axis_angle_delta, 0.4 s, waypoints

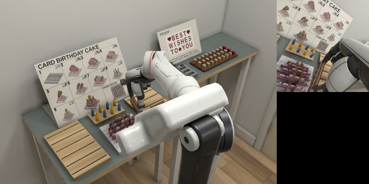R 547 -169 165, 0 0 -100, 97 -24 0, 53, tips 21 15 177, 21 115 178, 9 65 89, -14 61 79, -31 59 73. Base. Camera -234 387 973, 63 -46 -62, -59 -81 0

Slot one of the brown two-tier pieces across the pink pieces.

position: -1.0 2.1 -0.6; rotation: 0.08 -0.01 1.00 10.9; gripper: 3.7; thumb: 0.1 1.0 -0.1; index: 0.1 -0.9 0.0; middle: 0.0 0.0 0.0; ring: 0.0 0.0 0.0; little: 0.1 0.0 0.0
base: 0.0 0.0 0.0
